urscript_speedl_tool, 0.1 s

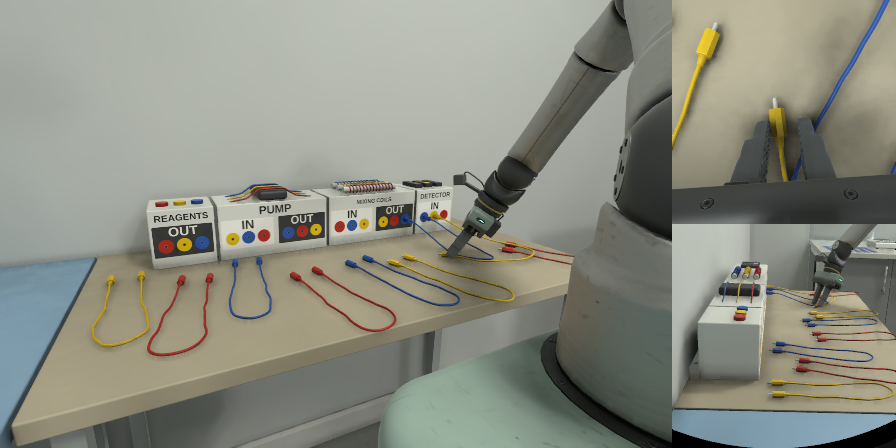R 279 273 802, -46 86 22, 41 -1 91, 23. Camera 1072, 0 25 97, 100 -1 0

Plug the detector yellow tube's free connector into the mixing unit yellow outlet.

speedl(in_tool([0.000, 0.000, 0.000, 0.00, 0.00, 0.00]), a=5)
rq_move(255)
